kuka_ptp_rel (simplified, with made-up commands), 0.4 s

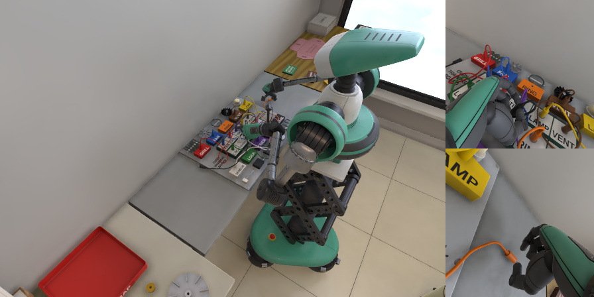R joints 25 58 -47 109 10 -85 58, 443 -369 847, -15 -41 -90, 94 -35 1, 14, tips 17 27 107, 17 67 108, 6 43 75, -10 40 67, -22 39 60. L joints 15 25 -63 119 -31 -79 134, 412 -12 897, 55 -53 -64, -68 -73 3, 1, tips 18 -36 105, 20 -59 108, 6 -45 63, -10 -43 56, -22 -42 51. Torso joints 322. Base. Camera -98 951 1942, 37 -55 -75, -83 -56 0

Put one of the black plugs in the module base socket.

R: PTP_REL {A1 -0.03, A2 -0.04, A3 -0.04, A4 -0.08, A5 -0.05, A6 0.06, A7 0.03}
L: PTP_REL {A1 -0.16, A2 -0.14, A3 0.04, A4 -0.13, A5 -0.16, A6 0.08, A7 -0.03}
L: GRIP(0.0)
